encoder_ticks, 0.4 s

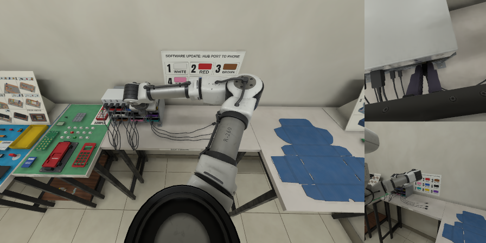R joints 34 103 -96 117 69 -76 89, 751 175 125, 50 0 -87, -1 -100 0, 11. Torso joints 646. Base. Head 0 49. Camera 248 0 615, 66 0 -75, 0 -100 0
2437,3223,950,3377,2830,1187,3058,11,646,0,0,2048,2047,2602

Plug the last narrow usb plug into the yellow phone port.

2433,3220,949,3359,2824,1192,3046,0,646,0,0,2048,2046,2602
